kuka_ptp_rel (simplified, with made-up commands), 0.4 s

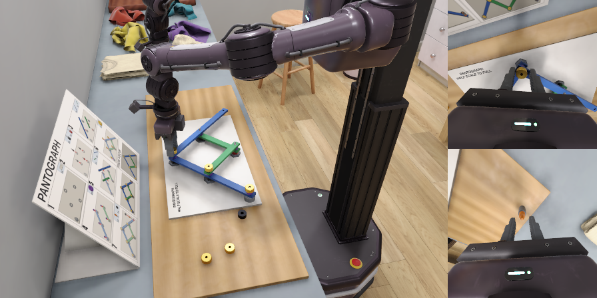R joints 99 45 -123 75 -66 13 81, 557 -344 884, 0 0 -100, 65 -76 0, 29. L joints 86 10 -107 62 -72 5 125, 561 58 855, 0 0 -100, -32 -95 0, 31. Torso joints 749. Base. Camera 540 924 1541, -12 -77 -63, -98 18 -3

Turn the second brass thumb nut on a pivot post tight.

R: PTP_REL {A1 -0.20, A2 -0.06, A3 -0.03, A4 -0.13, A5 0.19, A6 -0.02, A7 -0.02}
L: PTP_REL {A1 -1.26, A2 0.15, A3 2.12, A4 -0.68, A5 -1.29, A6 -1.73, A7 16.69}
L: GRIP(31.5)
SET_torso({t1 1.6})
